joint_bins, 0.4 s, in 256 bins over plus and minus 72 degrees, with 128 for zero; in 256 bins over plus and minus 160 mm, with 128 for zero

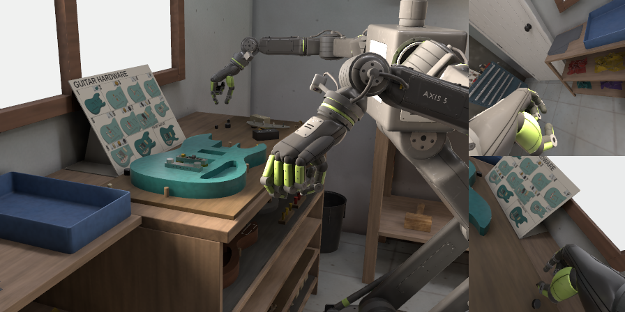R joints 71 78 -72 72 98 -53 -17, 512 -547 127, 0 2 -100, 99 12 0, 10, tips 15 29 124, 15 65 126, 7 44 74, -10 40 66, -21 39 60. L joints 130 108 -113 106 69 -74 22, 363 577 186, 0 0 -100, -92 -39 0, 11, tips 17 -28 106, 17 -65 108, 7 -44 74, -10 -40 66, -21 -39 59. Torso joints 374. Base. Camera 457 1360 496, 0 -96 -29, -100 -1 1

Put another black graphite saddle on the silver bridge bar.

129 123 124 90 139 129 111 28 128 128 128 128 128 128 128 128 128 128 128 128 128 128 128 128 128 128 128 128 128 128 30 128 128 128 128 128 128 128 128 128 128 128 128 128 128 128 129 128 128 128
